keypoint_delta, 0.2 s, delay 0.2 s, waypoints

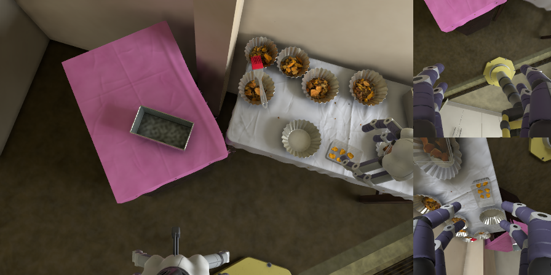R 523 1138 182, -31 92 25, -61 1 -79, 108, tips 29 -69 234, 29 64 234, -29 64 234, -29 -64 234. L -61 978 -160, 0 100 1, 100 0 -1, 202, tips 29 117 235, 29 -117 235, -29 -117 235, -29 117 235. Camera 2039, 1 98 19, 100 -1 0

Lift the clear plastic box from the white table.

R517554501437489497495487484t500505500i500499500m500499500r500500500 L500501502499500498499499498
